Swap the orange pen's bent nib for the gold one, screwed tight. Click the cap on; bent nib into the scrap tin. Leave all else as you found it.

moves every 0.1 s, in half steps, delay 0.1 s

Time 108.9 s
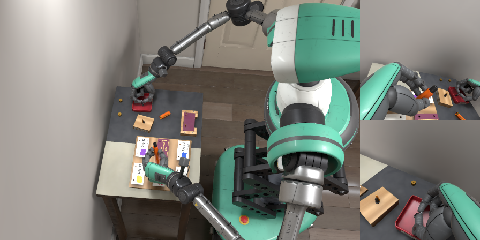C559 R474818461503588453400500494001t518534607i519555609m506545562r490543556l478542551e568750524 L490793392494547588600500506010t516469626i524442626m505444626r490457557l479461554e573752291

Rt500495500i499506499m500500501r500500501l500500501
Rt500491501i499511499m500499505r500498504l501498503
Rt500494500m500499506r500499504l500499503
Rt500498499i499506500m500500506r500498507l501498505
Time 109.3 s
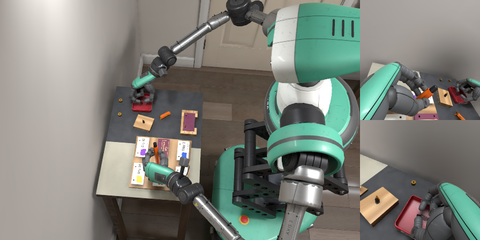C559 R474818461503588453400500494013t518526607i518565608m506544566r490541559l479540553e568750524 L490793392494547588600500506010t516469626i524442626m505444626r490457557l479461554e573752291

Rm500500506r500499505l500499503
R500496500m500500505r500500504l500500503
R500492500m500499504r500500502l500500502
R500482500m500499503r500500502
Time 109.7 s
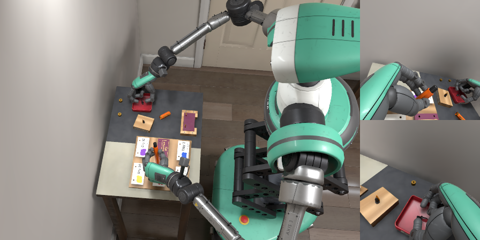C559 R474818461503588453400500494013t518527606i517567608m506544573r490541564l478540557e568749524 L490793392494547588600500506010t516469626i524442626m505444626r490457557l479461554e573752291

R500472498l500500501
R501460494l500500501
R502454488502500500500r500500501
R505454475508502499500
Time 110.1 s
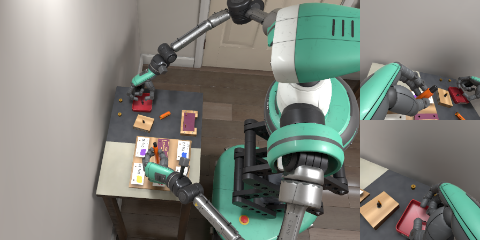C559 R474812460502588453400500495012t518527606i517567608m506543574r490540565l478540559e568747525 L490793392494547588600500506010t516469626i524442626m505444626r490457557l479461554e573752291

R507462463514506498500
R508478455522508499500l501499501
R507490451528512498500
R505496451532514498500e455502466
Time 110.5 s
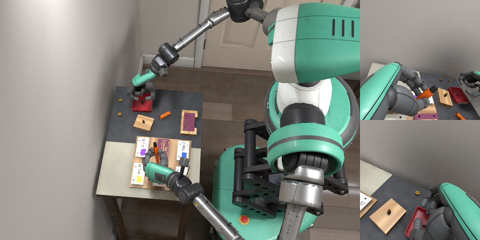C559 R475805452501594467400501501012t518527606i517567608m506543574r490540566l479539560e564746523 L490793392494547588600500506010t516469626i524442626m505444626r490457557l479461554e573752291

R505498451534514497500e448500459
R506498453534514497500
R506502455534514497500
R505508463528512498500
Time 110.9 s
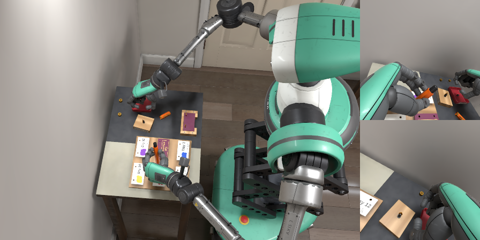C559 R476805443500599490401501512012t518527606i517567608m506543574r490540566l479539560e553747513 L490793392494547588600500506010t516469626i524442626m505444626r490457557l479461554e573752291

R504514473520508499500
R502516486512504500500
R501514496
R502510500
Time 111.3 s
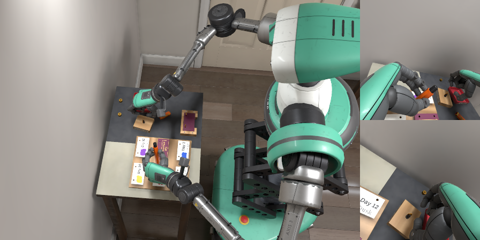C559 R476808440499600500401500516012t518527606i517567608m506543574r490540566l479539560e549749507 L490793392494547588600500506010t516469626i524442626m505444626r490457557l479461554e573752291

hold
hold
hold
R500508498
R497516496
